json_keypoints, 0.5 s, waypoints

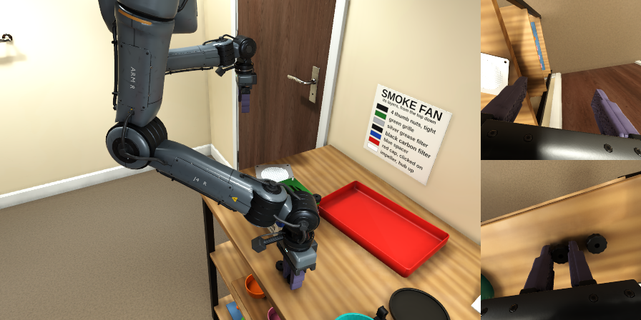R 273 -343 817, 0 0 -100, -24 97 0, 25. L 240 314 991, 0 0 -100, 0 100 0, 94. Base. Camera 89 -836 1482, 10 84 -54, 99 -12 0
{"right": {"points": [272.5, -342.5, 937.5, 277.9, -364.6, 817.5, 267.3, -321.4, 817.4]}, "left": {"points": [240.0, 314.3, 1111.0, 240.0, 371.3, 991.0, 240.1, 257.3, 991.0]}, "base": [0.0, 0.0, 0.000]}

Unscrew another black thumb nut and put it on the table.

{"right": {"points": [273.3, -341.3, 935.0, 277.6, -368.9, 815.1, 269.4, -313.9, 815.0]}, "left": {"points": [240.0, 314.4, 1111.0, 240.0, 371.4, 991.0, 240.0, 257.4, 991.0]}, "base": [0.0, 0.1, 0.000]}
